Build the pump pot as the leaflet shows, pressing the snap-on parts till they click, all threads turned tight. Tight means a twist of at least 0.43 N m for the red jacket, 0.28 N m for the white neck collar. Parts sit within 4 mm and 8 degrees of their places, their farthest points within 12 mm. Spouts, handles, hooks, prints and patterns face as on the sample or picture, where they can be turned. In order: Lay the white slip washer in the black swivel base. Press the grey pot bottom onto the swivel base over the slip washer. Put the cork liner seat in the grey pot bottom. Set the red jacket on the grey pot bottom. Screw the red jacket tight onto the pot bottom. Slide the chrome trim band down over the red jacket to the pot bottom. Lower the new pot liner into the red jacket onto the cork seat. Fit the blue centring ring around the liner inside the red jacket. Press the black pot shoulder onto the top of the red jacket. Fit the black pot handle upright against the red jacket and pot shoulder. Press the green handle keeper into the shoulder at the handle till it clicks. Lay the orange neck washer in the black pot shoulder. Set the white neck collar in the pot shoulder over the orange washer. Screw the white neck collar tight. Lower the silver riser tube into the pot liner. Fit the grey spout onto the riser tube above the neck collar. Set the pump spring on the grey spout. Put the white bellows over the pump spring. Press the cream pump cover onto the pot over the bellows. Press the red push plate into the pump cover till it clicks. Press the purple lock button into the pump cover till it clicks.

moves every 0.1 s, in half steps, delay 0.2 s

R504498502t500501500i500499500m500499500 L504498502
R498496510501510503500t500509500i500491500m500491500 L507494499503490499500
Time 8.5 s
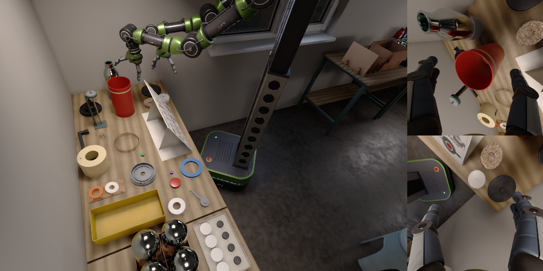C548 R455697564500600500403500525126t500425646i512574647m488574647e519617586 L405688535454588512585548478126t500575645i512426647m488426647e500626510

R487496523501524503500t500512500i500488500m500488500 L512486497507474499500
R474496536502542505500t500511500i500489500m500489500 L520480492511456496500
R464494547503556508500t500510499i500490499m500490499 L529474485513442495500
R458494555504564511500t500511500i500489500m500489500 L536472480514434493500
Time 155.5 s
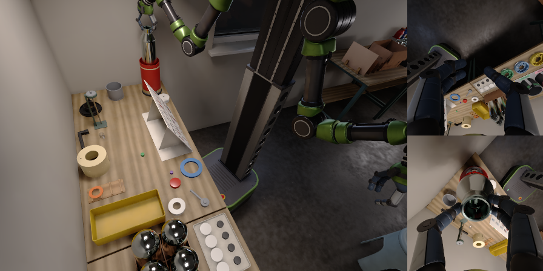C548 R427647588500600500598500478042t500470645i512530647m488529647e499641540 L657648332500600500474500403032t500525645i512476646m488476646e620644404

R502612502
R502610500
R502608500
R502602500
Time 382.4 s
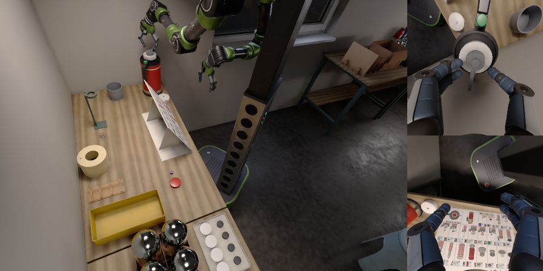C548 R522695528500600500565500424092t500445646i512554647m488554647e600644568 L428672587500600501401500511045t500532645i512470646m488469646e488624509

Lt500501500i500499500
hold
hold
L491498468498494498500t500497500i500503500m500503500
L479498433495486495500t500495500i500504500m500505500
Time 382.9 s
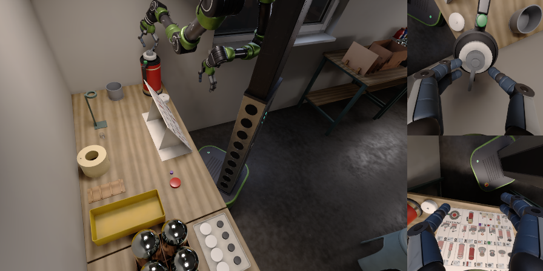C548 R522695528500600500565500424092t500445646i512554647m488554647e600644568 L428672587500600501401500511047t500533645i512469646m488468646e488624509

L465506399493480493500
L454516380493478493500t500491498i500506499m500507499
L449530370493476493500t500499500i500502500m500501500
L446540367493476495500t500491498i500507499m500507499
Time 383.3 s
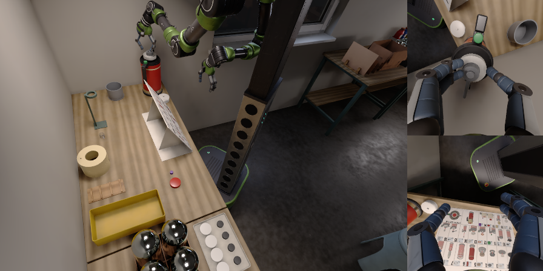C548 R522695528500600500565500424092t500445646i512554647m488554647e600644568 L425673577503600499400503503039t500529645i512472646m488472646e487627506

L445546369494474497500t500503501i500499501m500498501
L447548371494476499500
L449552372496476499500
L451554370496476499500
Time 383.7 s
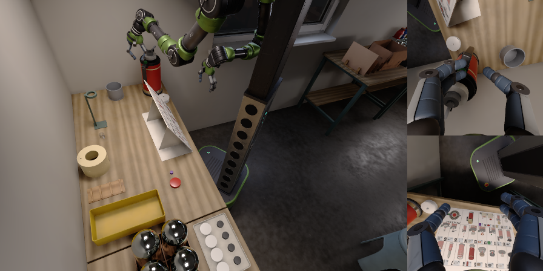C548 R522695528500600500565500424092t500445646i512554647m488554647e600644568 L416679556506600496401506489031t500524644i512476646m488476646e485633495

L451556370496476499500
L453554370496476499500
L456554369496478501500
L458554369498478502500
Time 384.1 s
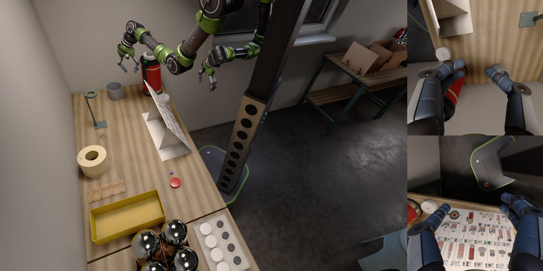C548 R522695528500600500565500424092t500445646i512554647m488554647e600644568 L407688535507600495403506476037t500528645i512474647m488473647e484637485

L458554369498478502500
L459554369500478502500
L459554369499478504500
L458554369499478504500
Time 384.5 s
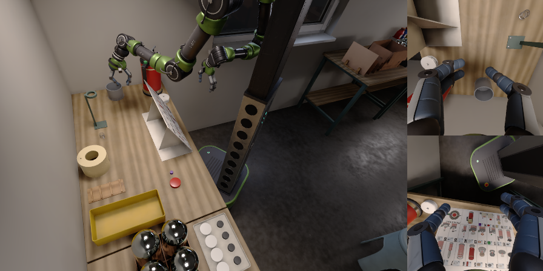C548 R522695528500600500565500424092t500445646i512554647m488554647e600644568 L400697513508600495407506463037t500528645i512473647m488473647e484640476

L455554371499480504500
L447552373499482504500
L437554380501484506500
L428554386503488509500
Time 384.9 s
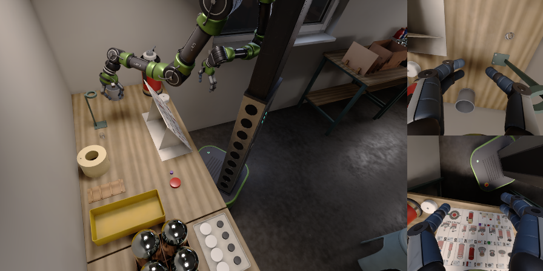C548 R522695528500600500565500424092t500445646i512554647m488554647e600644568 L392707492507600496412504452037t500528645i512473647m488473647e483641469

L428552396505490509500
L431546407505492509500
L442538423505494509500
L456528440
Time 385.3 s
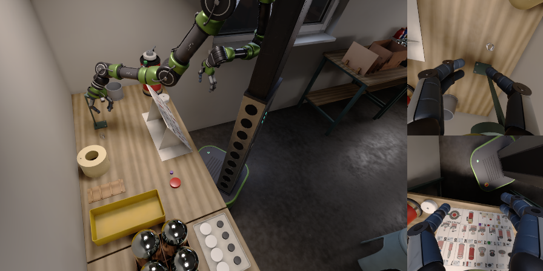C548 R522695528500600500565500424092t500445646i512554647m488554647e600644568 L380716474504600498416502446037t500528645i512473647m488473647e476638464

L474516463503498505500
hold
hold
hold
